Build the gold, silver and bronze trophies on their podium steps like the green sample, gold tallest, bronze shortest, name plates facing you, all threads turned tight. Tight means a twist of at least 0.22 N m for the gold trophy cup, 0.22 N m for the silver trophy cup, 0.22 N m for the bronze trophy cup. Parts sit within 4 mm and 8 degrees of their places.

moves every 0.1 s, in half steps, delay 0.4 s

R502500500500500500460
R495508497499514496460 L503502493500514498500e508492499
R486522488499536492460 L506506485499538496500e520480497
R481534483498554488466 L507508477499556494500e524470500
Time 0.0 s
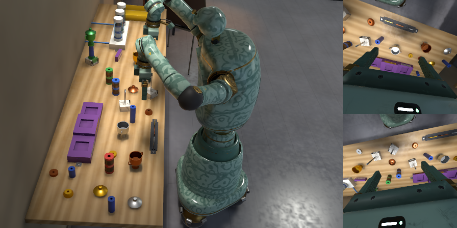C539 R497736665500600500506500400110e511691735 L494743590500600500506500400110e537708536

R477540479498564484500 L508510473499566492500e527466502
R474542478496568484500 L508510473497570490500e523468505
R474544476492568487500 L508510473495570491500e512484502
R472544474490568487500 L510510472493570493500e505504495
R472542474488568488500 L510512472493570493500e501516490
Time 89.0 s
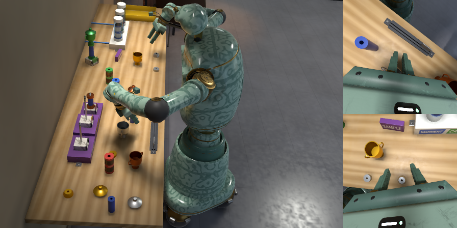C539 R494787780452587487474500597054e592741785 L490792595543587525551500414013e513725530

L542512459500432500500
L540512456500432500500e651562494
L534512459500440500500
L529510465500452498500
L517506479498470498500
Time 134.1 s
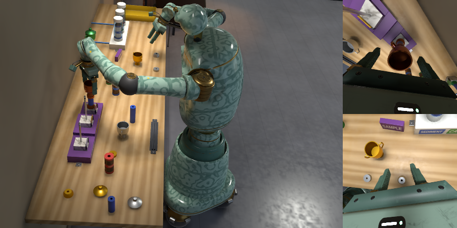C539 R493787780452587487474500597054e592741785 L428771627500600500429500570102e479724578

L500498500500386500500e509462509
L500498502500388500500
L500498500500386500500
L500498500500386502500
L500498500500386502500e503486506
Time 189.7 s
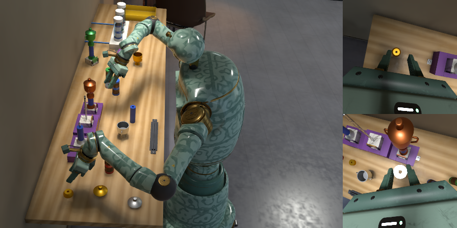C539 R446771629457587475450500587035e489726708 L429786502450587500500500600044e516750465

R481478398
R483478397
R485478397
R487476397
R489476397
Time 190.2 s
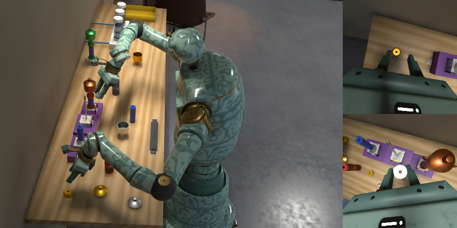C539 R439765600457587475450500587035e475719681 L429786502450587500500500600044e516750465

R491492410498500500500
R492520432
R494530462
R496516486
hold
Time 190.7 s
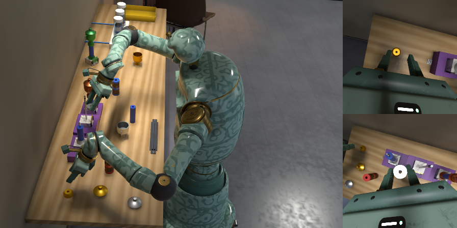C539 R435759571457587475450500587035e471716653 L429786502450587500500500600044e516750465

hold
hold
hold
R502500502
hold
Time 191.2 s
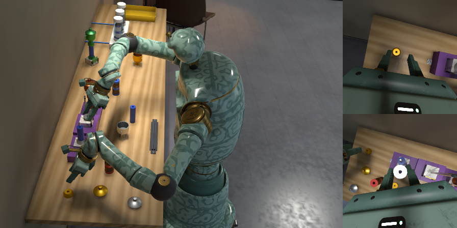C539 R434764564457587475450500587035e471719648 L429786502450587500500500600044e516750465

hold
R500498500
hold
R489502496
R470508486
R461510484
R468508487
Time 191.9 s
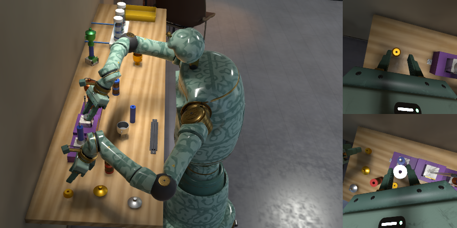C539 R434764564457587475450500587035e471719649 L429786502450587500500500600044e516750465

R479506493
R492506497
R500508500
R502510500
R502514500
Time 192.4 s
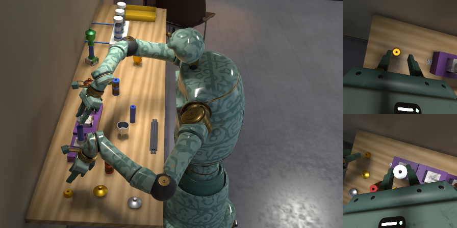C539 R426766561457587475450500587035e471722643 L429786502450587500500500600044e516750465

R502518500
R500522502
R500522502
R502516500
R502506500
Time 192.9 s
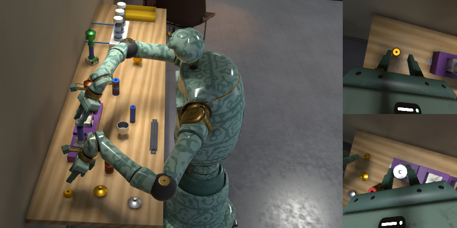C539 R426770560457587475450500587035e471724643 L429786502450587500500500600044e516750465

hold
hold
hold
hold
hold
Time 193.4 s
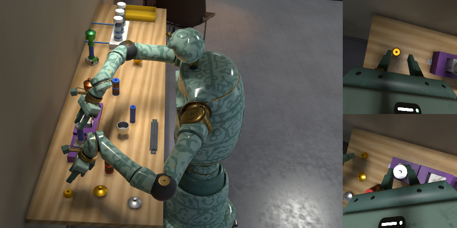C539 R426774560457587475450500587035e470726643 L429786502450587500500500600044e516750465

hold
R500498500500500500515 L500498500500500500516
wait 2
R502500502
R513478508 L494516499
R531438520 L479546495
R544422536502502500500 L475566494
R545434558502504498500 L483572494
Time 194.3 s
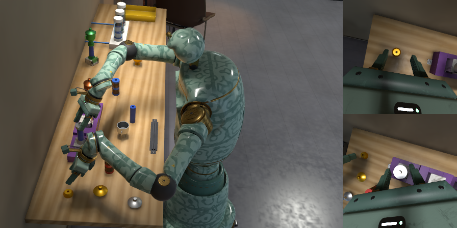C539 R426774560457587475450500587050e470726643 L429786502450587500500500600060e516750465

R538462579503508493500 L492556497
R531492599505512491500 L498526498
R526510609505514491500
R527514611505516491500
R527514611505516491500
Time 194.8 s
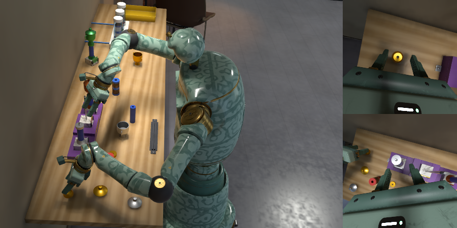C539 R435759573457587477453500588050e471715656 L423802501450587500500500600060e514756467

R525516612505514491500
R525516612504514489500
R527516611504516489500
R527516611504516489500
R527516611504516489500
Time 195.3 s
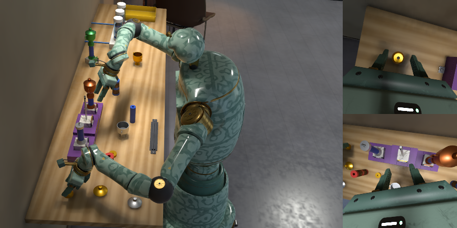C539 R442762603461591485465500594050e476715682 L423803501450587500500500600060e515756467

R526516609503514492500
R526516609503514492500
R527516611502516490500
R526514609502516490500
R526514609502514490500
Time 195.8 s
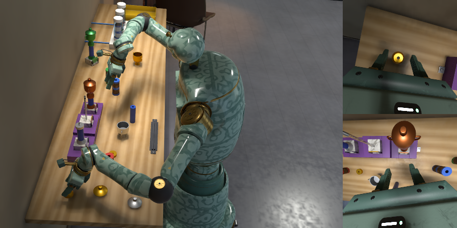C539 R449766630467594492477500597050e485717701 L423803501450587500500500600060e515756467

R528516609502514490500
R529516611502516490500
R526514609502516490500
R526514609501514490500
R526514609501514490500
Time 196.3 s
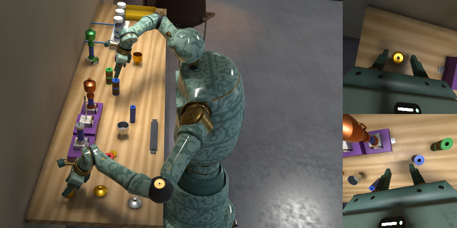C539 R457771662476597497492501600050e509724724 L423803501450587500500500600060e515756467

R526514609501516492500
R526514609501516492500
R526516609501514490500
R526516609501514490500
R526514607501516490500
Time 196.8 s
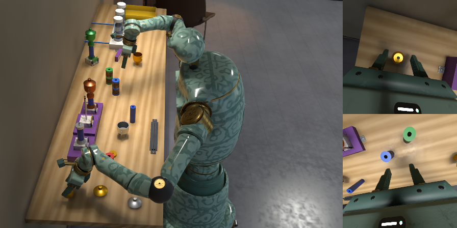C539 R464775692484599500506501600050e531732733 L423802501450587500500500600060e515756467

R528514607501516490500
R526514609499514492500
R526514609499514492500e522510501
R525514599499514492500e512508500
R521512584501512492500e502504500
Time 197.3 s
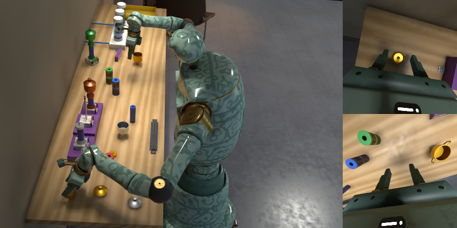C539 R471779722493600501520501598050e544737735 L423802501450587500500500600060e515756467

R515506558501508494500e498500500
R508502527
hold
hold
hold
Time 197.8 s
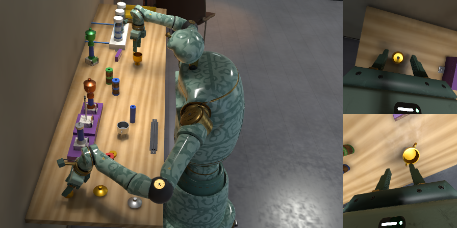C539 R477782745500600500531500595050e547738735 L423802501450587500500500600060e514757467

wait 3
L502516500
L502532500
L502534500
L502526500500502500500
L502514500
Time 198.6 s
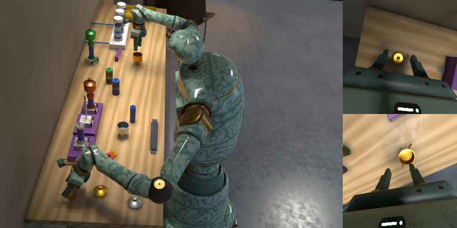C539 R477782746500600500531500595050e547738735 L423803501450587500500500600060e515757467

hold
hold
hold
hold
hold
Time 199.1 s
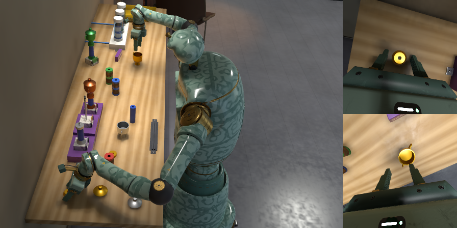C539 R477782746500600500531500595050e547738735 L424810501450587500500500600060e515759467

hold
L500500500500500500460
L500500500500500500460
L502498500500500500460
L502498500500500500490
L505484509500500500490
L514460528500500500490
L526444551
L535442572
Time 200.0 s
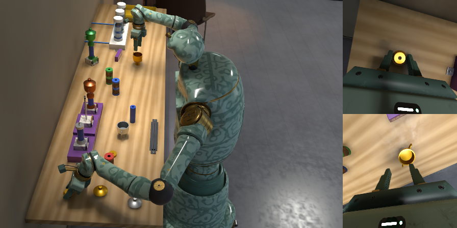C539 R477782746500600500531500595050e547738735 L424810501450587500500500600038e515759467

L539446585
L538448589
L532448590
L528448593
L524448595
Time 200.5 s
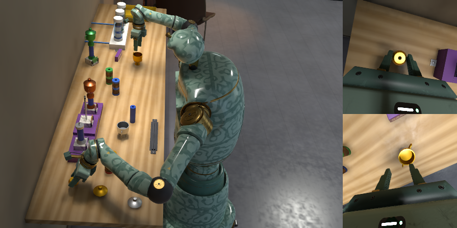C539 R477782746500600500531500595050e547738735 L430798513450587500500500600038e512757468

L520446596
L516446595
L512446595
L506446596
L502448595
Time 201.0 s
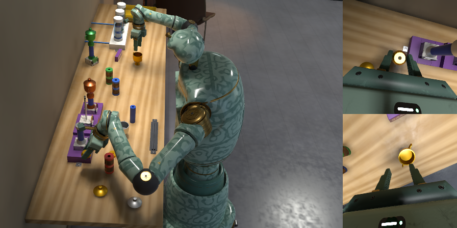C539 R477782746500600500531500595050e547738735 L438784539450587500500500600038e496754478

L498448595502500502500
L494448596
L490448595
L485448593500500500500
L485452587
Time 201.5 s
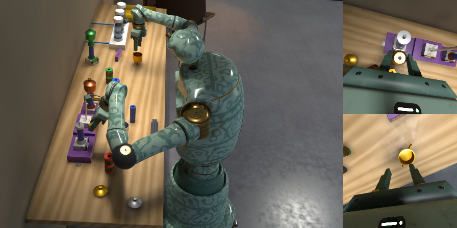C539 R477782746500600500531500595050e547738735 L440770565450587500500501600038e478740499

L487460573
L491474548
L495488519
L498496502
hold
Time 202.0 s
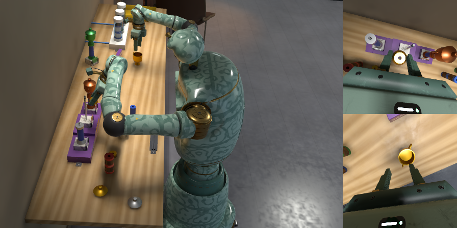C539 R477782746500600500531500595050e547738735 L436756590450587499500501600038e470726523

hold
hold
hold
hold
L477504497
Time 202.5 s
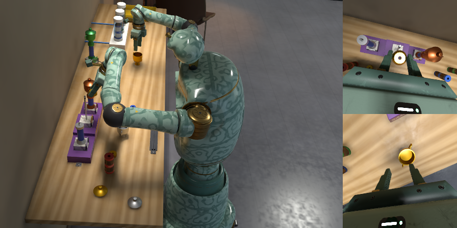C539 R477782746500600500531500595050e547738735 L435754595450587500500500600038e470726526

L457508496e497530507
R500500500 L459508496e497530508
L473506498
L488506498
L496506499
L500508500
L502516500
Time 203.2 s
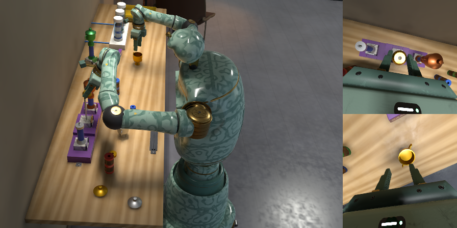C539 R477782746500600500531500595050e547738735 L428756594450587500500500600038e470731527

L502546500
L502578500
L502590500
L502592500
L502590500
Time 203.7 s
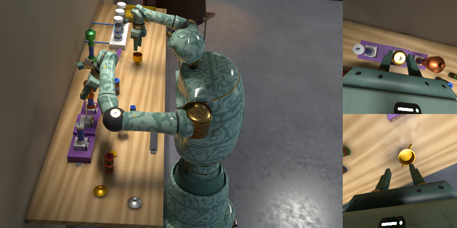C539 R477782746500600500531500595050e547738735 L427760594450587500500500600038e469735527

L502586498e512566496
L502560498
L502532500
hold
L502504500
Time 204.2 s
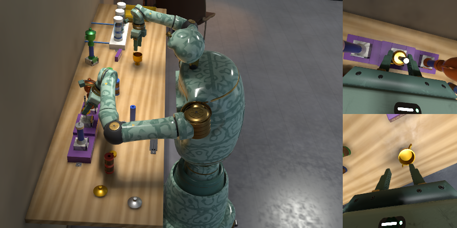C539 R477782746500600500531500595050e547738735 L427785594450587500500500600038e471753525

hold
hold
hold
hold
hold
L500500500500500500500
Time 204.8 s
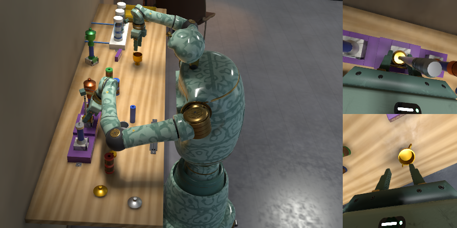C539 R477782746500600500531500595050e547738735 L427791594450586500500500600038e472756525

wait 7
L500500500500500500515
hold
hold
hold
L504492499
L518470499
L537454505500504500500
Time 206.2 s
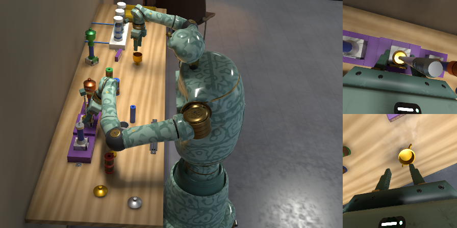C539 R477782746500600500531500595050e547738735 L427791594450586500500500600053e472756525

L564466525500520500500
L583488542500536498500
L592496549500542498500
L594498551500544500500
L597498552500544500500e501516520
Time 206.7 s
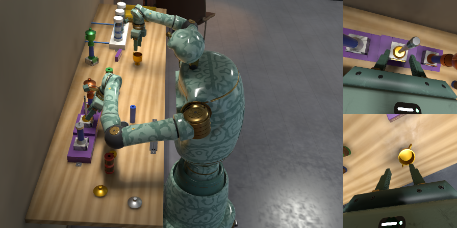C539 R477782746500600500531500595050e547738735 L435784596450586503507500600053e471752524

L596498550502544498500e502520526
L596496550500546498500e501514532
L592496549500544500500
L579498543500536500500
L561498531500528498500
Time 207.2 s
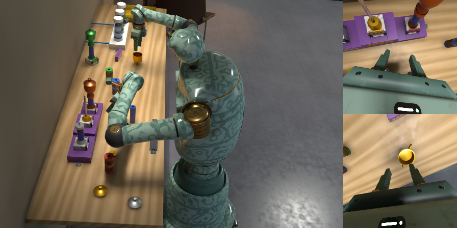C539 R477782746500600500531500595050e547738735 L461784610455586523546500589053e471754529

L535498515502516498500
L511500504
hold
hold
hold
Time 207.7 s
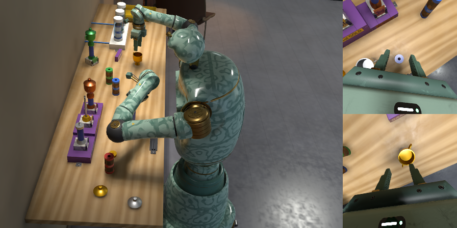C539 R477782746500600500531500595050e547738735 L479783620465587535571500571053e471756537

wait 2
L499526496500500500497
L499550494e515548490
L501546494e515546492
L501530496e511530494
L502516500
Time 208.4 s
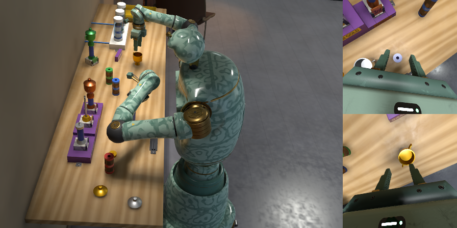C539 R477782746500600500531500595050e547738735 L479786620465587536571500571053e472758536

hold
hold
hold
hold
hold
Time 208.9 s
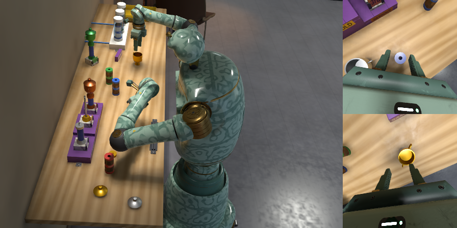C539 R477782746500600500531500595050e547738735 L479793619465587536571499571050e474766534

hold
L502498498500500500460
L502498498498500500460
L500500500500500502460
L500500500500500502490
L498482498500500500490
L493450495500500498490
L480430487
L460426476e488450473
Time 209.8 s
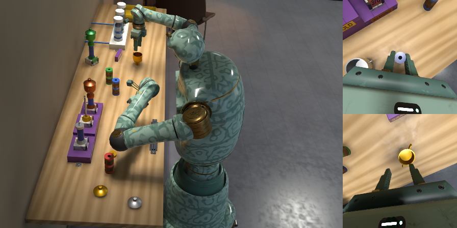C539 R477782746500600500531500595050e547738735 L479793619464586535571500571026e474765535

L447428467e492460463
L440432462e496464460
L438436461e498468460
L438436461e501468464
L438436461e501468467
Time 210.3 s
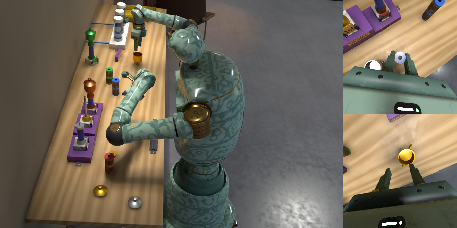C539 R477782746500600500531500595050e547738735 L471776614465587535571500571026e471753529

L436436461e502470471
L438436461e501470478
L438436461
L438436461
L438436461
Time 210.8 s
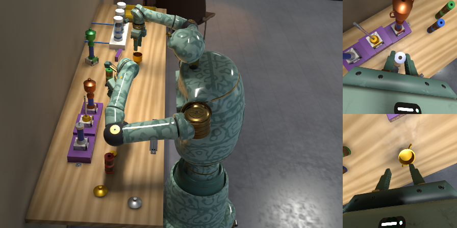C539 R477782746500600500531500595050e547738735 L453758603465587535571500571026e471744520

L444442464
L455452470
L471468480
L487486492
L498496498
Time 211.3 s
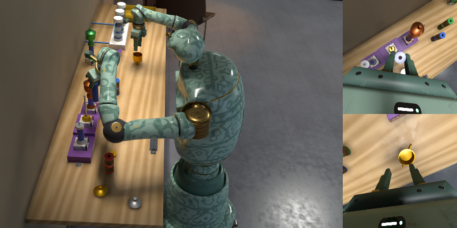C539 R477782746500600500531500595050e547738735 L436741593465587535571500571026e471735516

hold
hold
hold
hold
hold
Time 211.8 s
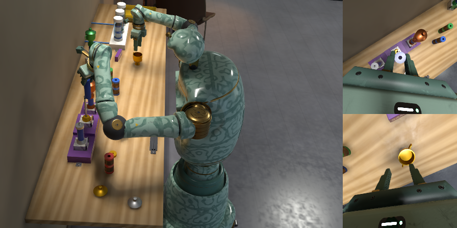C539 R477782746500600500531500595050e547738735 L432737590465587535571500571026e471733516

L490504514
L478508526
L479508523
L486504516
L493502507
L500506502
L502510500
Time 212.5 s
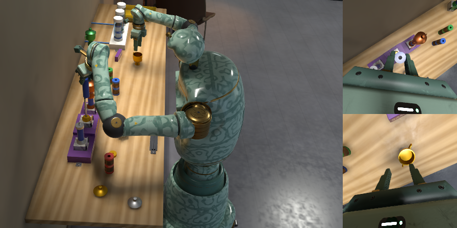C539 R477782746500600500531500595050e547738735 L428738594465587535571500571026e470733521

L502516498
L502540500
L502566500e503558495
L502578500
L502578500
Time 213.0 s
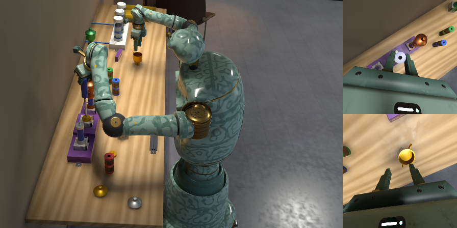C539 R477782746500600500531500595050e547738735 L427741595464587535571500571026e470736522

L502578500
L502574500
L502554500
L502530500
L502512500
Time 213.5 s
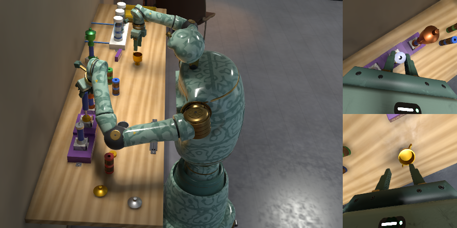C539 R477782746500600500531500595050e547738735 L427761595465587535571500571025e472752520

hold
hold
hold
hold
hold
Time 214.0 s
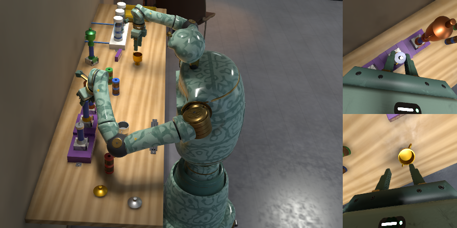C539 R477782746500600500531500595050e547738735 L428768595464586536571500571025e474758519

hold
L500500500500500500500
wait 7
L500498500500500500540
L500498500500500500540
L502498500500500500540
L502498500500500500512
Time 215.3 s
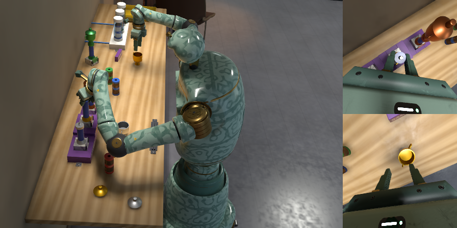C539 R477782746500600500531500595050e547738735 L427768595464586536571500571025e474758519

hold
hold
L502492500
L502466500
L506450499498494498500
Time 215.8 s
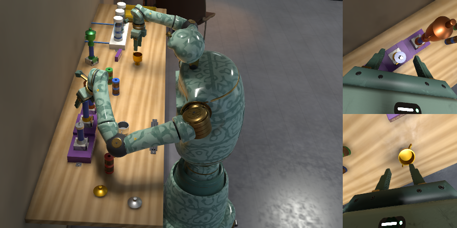C539 R477782746500600500531500595050e547738735 L427768595464586536571500571078e473758519

L526480496493472491500
L547520491490450485500
L555540490489442483500
L557542490491440481500
L559540489493440481500
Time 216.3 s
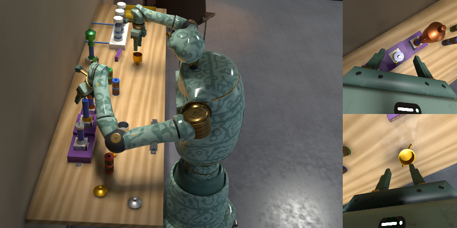C539 R477782746500600500531500595050e547738735 L430762595464588530564500577078e472750519

L561540491495440479500
L564540493497440478500
L562540495499440478500
L562540497503438479500
L562540497505438479500
